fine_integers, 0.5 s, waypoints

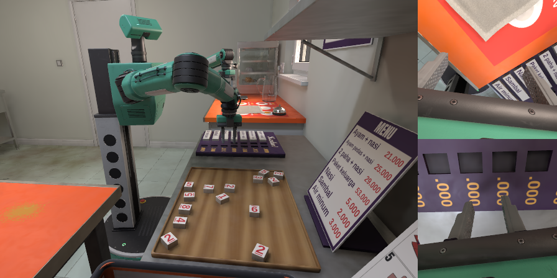R 488 -222 72, 0 0 -100, 100 3 0, 40. L 520 241 254, 0 -1 -100, 56 -83 0, 110. Base. Camera 376 -1247 424, 2 95 -32, 100 -2 -2
48780,-22247,7174,-21883,-22522,8,4003,52025,24133,25416,29997,9185,-96,11000,0,0,0

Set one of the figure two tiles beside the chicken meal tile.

56586,-40453,7120,-20314,-24004,6,4003,52025,24090,25430,30005,9189,-94,11000,2,-3,2
